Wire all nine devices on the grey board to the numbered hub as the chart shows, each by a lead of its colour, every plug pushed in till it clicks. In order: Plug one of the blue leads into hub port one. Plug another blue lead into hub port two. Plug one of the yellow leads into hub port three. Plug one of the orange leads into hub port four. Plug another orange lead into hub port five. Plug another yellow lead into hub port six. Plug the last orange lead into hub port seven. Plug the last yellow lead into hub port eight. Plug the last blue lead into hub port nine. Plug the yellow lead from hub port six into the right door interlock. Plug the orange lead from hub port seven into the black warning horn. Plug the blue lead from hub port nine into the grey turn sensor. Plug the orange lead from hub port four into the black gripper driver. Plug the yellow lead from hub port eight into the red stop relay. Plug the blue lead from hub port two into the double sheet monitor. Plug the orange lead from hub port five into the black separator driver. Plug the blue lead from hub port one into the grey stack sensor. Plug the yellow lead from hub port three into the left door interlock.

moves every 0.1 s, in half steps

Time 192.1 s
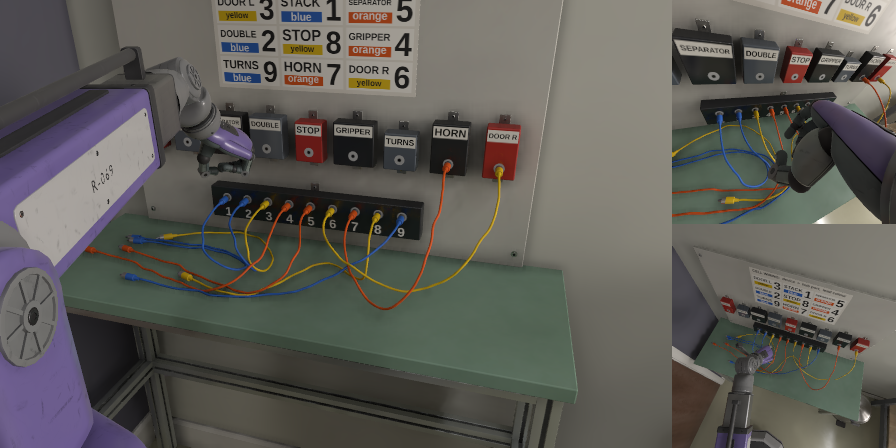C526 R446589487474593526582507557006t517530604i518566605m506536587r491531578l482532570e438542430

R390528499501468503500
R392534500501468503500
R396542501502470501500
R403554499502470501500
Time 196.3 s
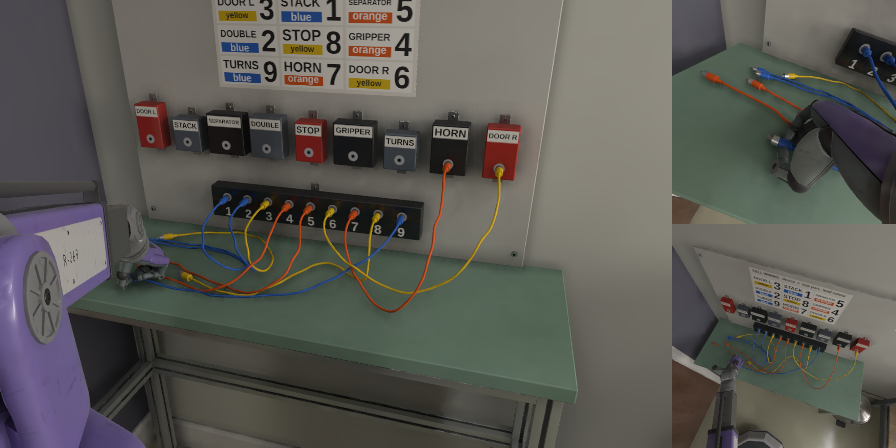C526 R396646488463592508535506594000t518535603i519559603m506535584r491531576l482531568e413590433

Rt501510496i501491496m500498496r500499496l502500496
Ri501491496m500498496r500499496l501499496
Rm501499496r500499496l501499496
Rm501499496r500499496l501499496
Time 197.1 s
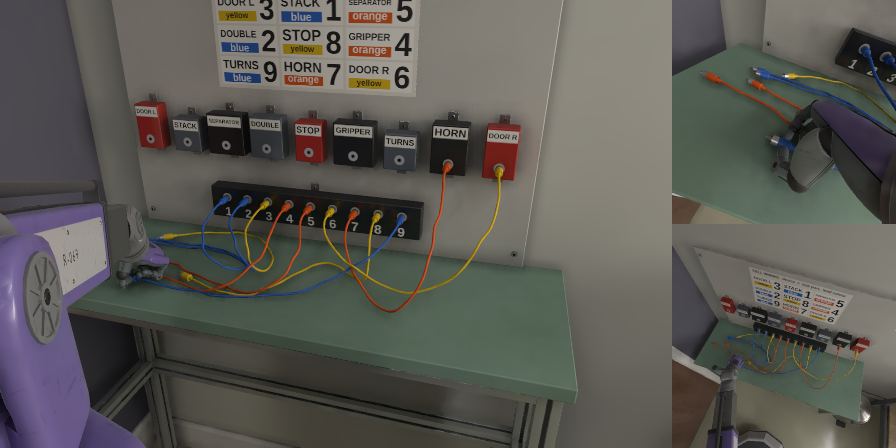C526 R396645488463592508535506594000t518536604i519559604m507532574r492528568l483530558e413590433

R506434500t500508496i501492496m500500497r500500496
R513410500t500504497i501495497m500500497
R522398499t500503498i501496498m500501498r500500497
R532392501
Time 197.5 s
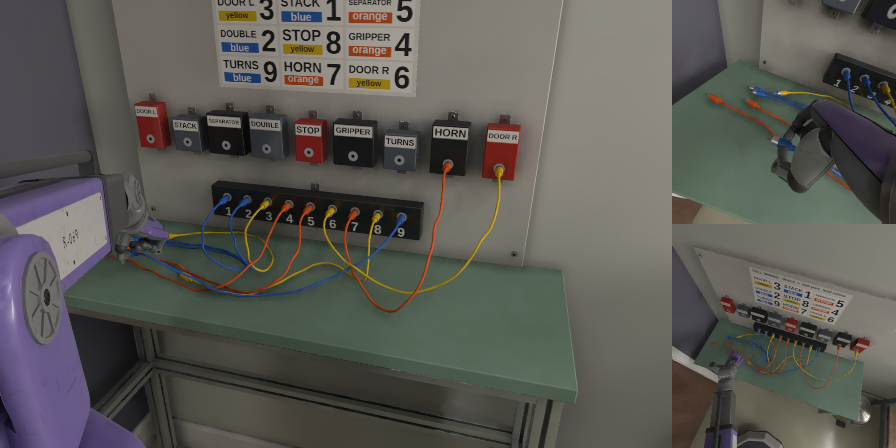C526 R399629488463592508535506594000t518536604i519559604m507532571r492528565l483531557e415576433

R546394502t501504497i501494497r500501498
R558402504500502500500t501506497i501493496
R571412504500512500500t501507496i502492495
R579424505498526499500t501508496i502491495
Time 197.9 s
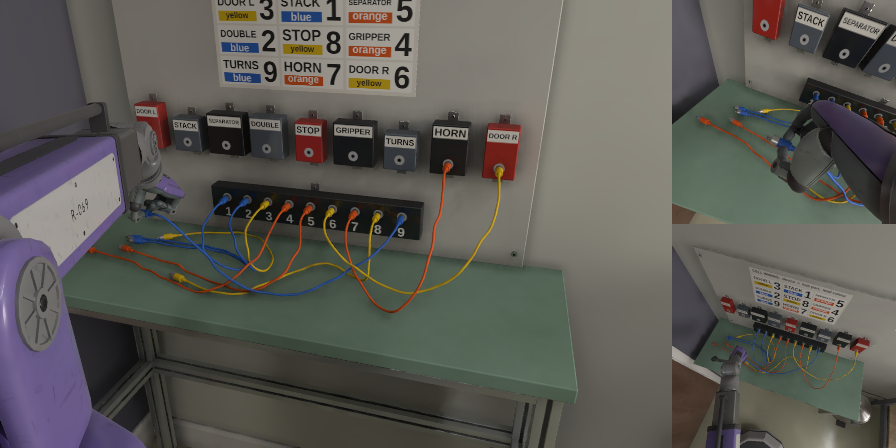C526 R410608489463592509538506592000t518536604i519559604m507533570r492529564l483531556e424559432

R588436504498536499500t501509495i502490495
R595446502498540499500i501490494
R600456500498540499500
R602462500500540500500t501510494
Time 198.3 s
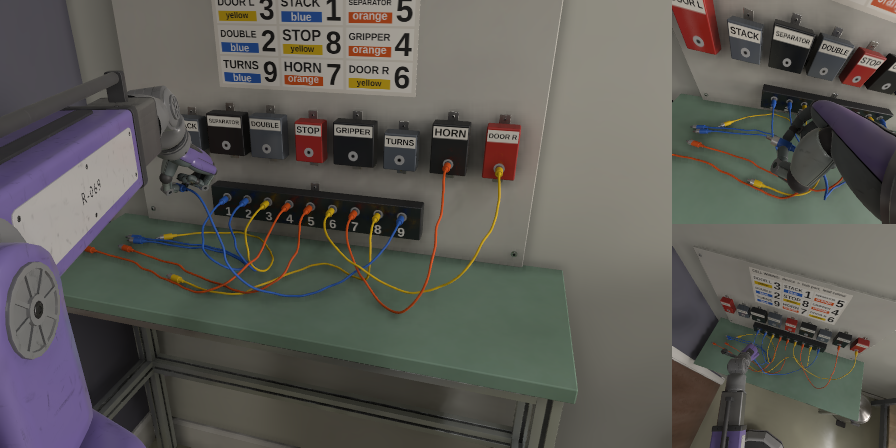C526 R429597490466593517561507579000t518536604i519559604m507533570r492529564l483531556e433549432

R602468500500540500500
R607472498498540499500
R608478496498540499500
R607482498499540497500
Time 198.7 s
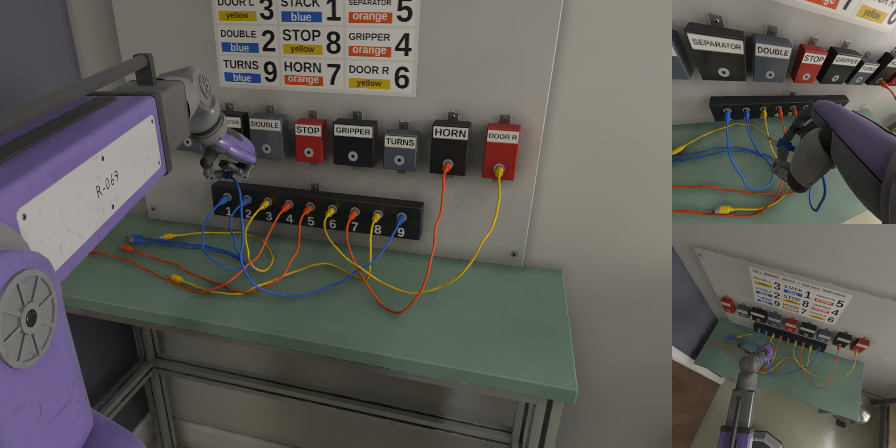C526 R451591490472593525580509559000t518536604i519559604m507533570r492529564l483531556e443544433

R607486498499540497500
R608490496498540499500
R608494494498540499500
R610494497499542497500
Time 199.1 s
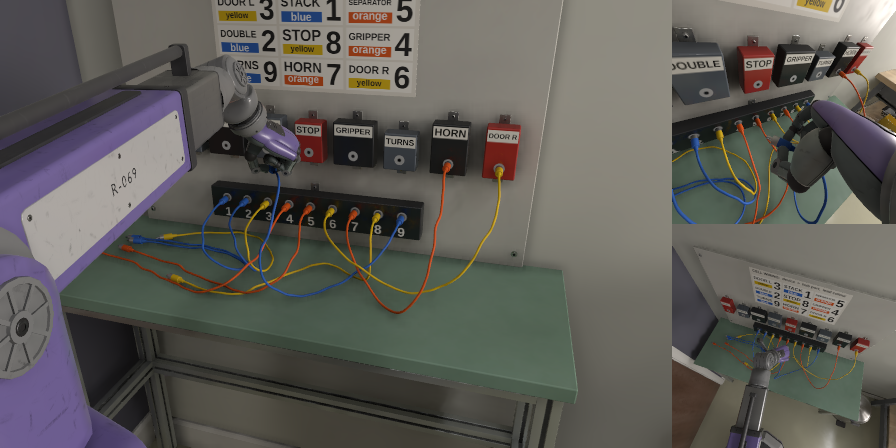C526 R473589490479593531593509535000t518536604i519559604m507533570r492529564l483531556e455542436

R611496499499542497500
R610498501498540499500
R609498505498540499500
R607500511499540497500
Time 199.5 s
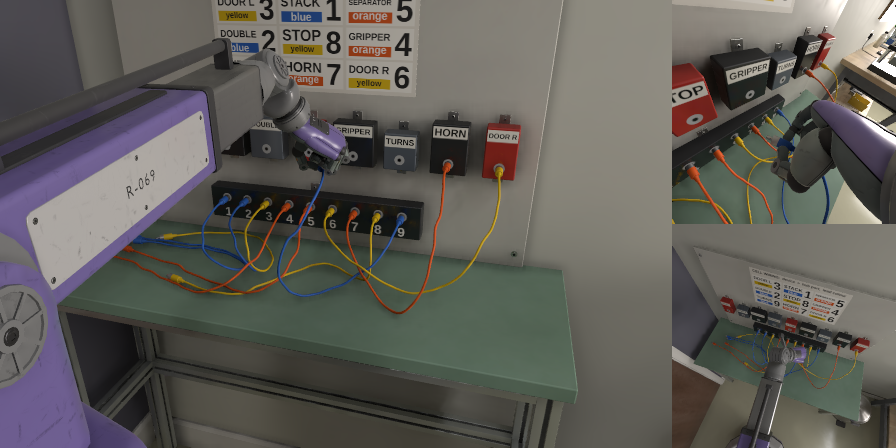C526 R495588490489593534599510507000t518536604i519559604m507533570r492529564l483531556e468541443

R607502517499542497500
R607506521498540499500
R597506526498534499500
R584508528501524498500
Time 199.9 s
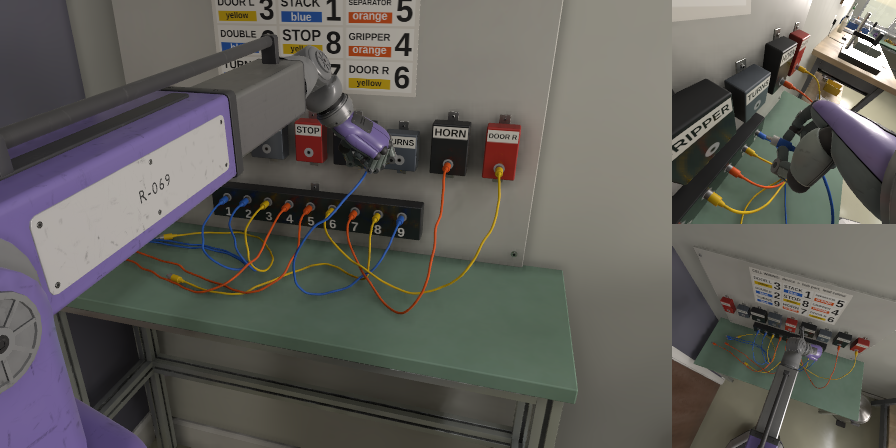C526 R517589494498594535598509480000t518536604i519559604m507533570r492529564l483531556e482541455

R563508525501512498500
R546506521
R527502514t501508495i502492495r500500498
R511500504t500505497i501494497
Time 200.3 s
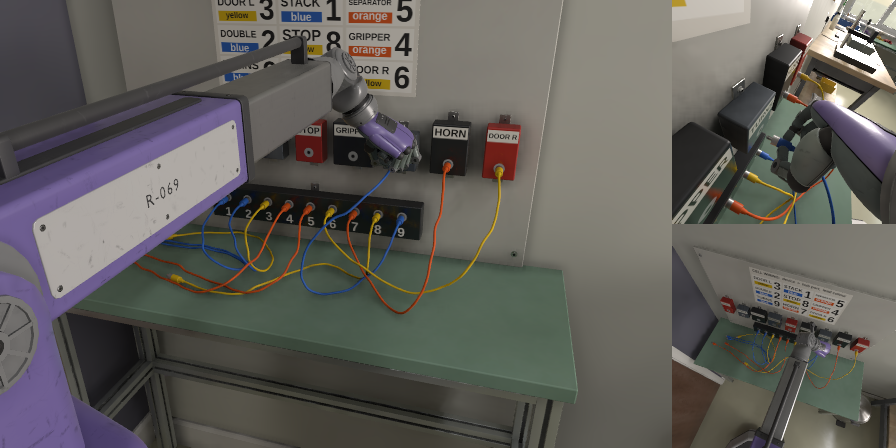C526 R527591499500594535596509475000t518536604i519559604m507533570r492529564l483531556e491543462

Rt500503498i501496498
hold
hold
hold
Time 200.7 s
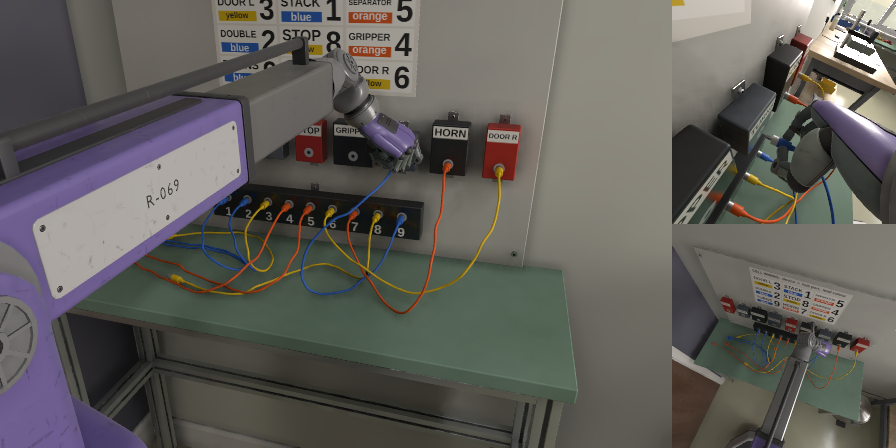C526 R528591499501594535596509475000t518536604i519559604m507533570r492529564l483531556e491543462

R504498501t500504497i501494496
R507500505503502499500t500506497i501493496
R506500508
R504498508i501493496
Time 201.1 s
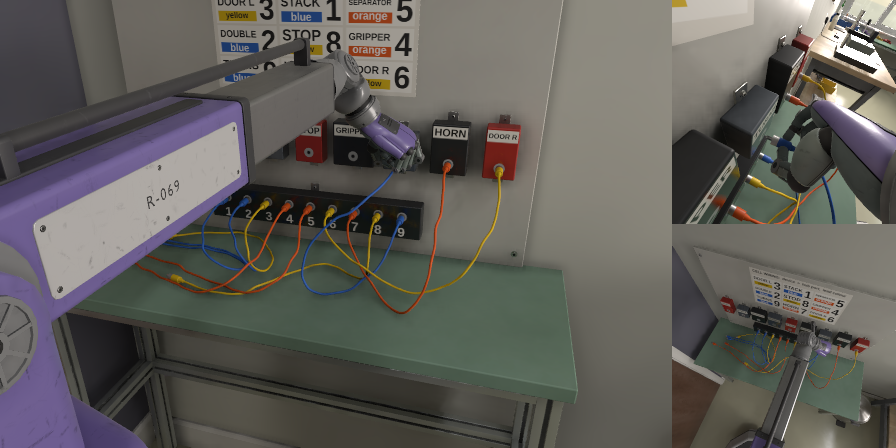C526 R528591501502593536596508474000t518536604i519559604m507533570r492529564l483531556e491544463

R504496508
R504496508
hold
R501498503t502508495i502491495
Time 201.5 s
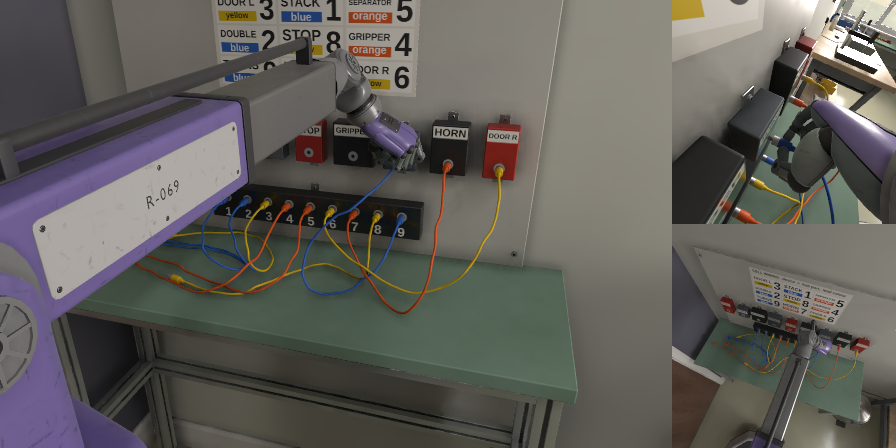C526 R529591502502593536596508474000t517536604i519559603m507533570r492529564l483531556e492544465

Rt502509494i502490494
Rt502511493i502489493
R500498500t502512493i502488492
Rt502514492i502486491
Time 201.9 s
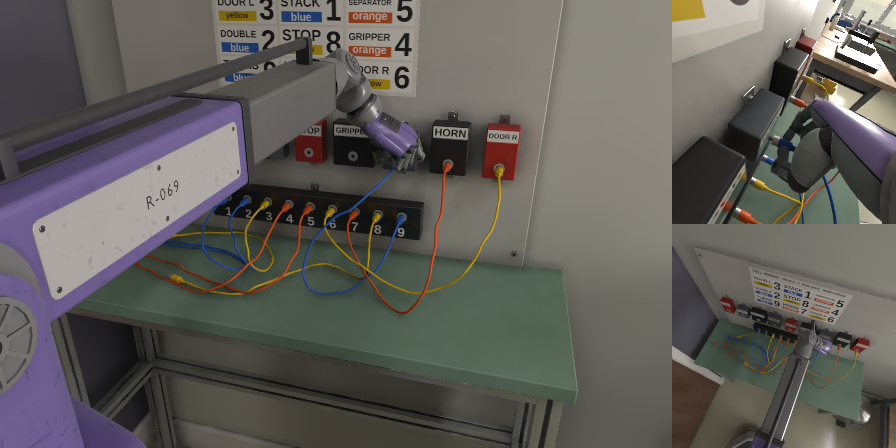C526 R529591503502593536596508474000t518536604i519558603m507533570r492529564l483531556e492544465

Ri503486491
Rt502516491i503485491
hold
hold
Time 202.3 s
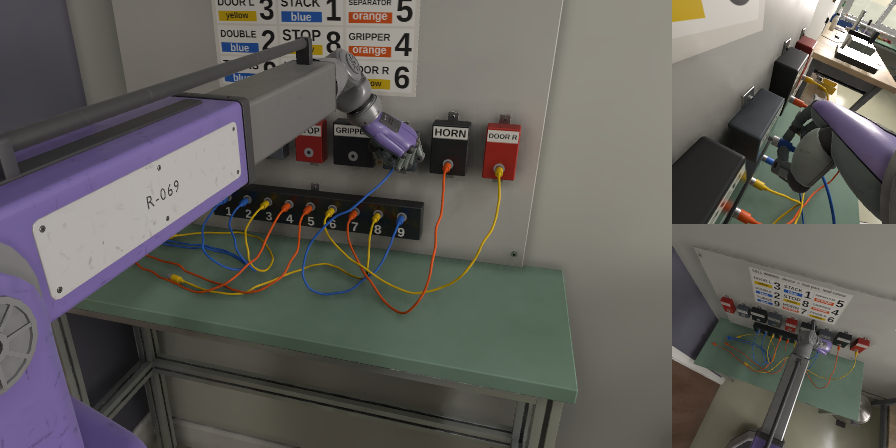C526 R529591503502593536596508474000t517536604i519558603m507533570r492529564l483531556e492544465

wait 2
R501500504t503519487i504483488
R501500509t503520486i504483487
R500500513t504521486i504482487
R501500515
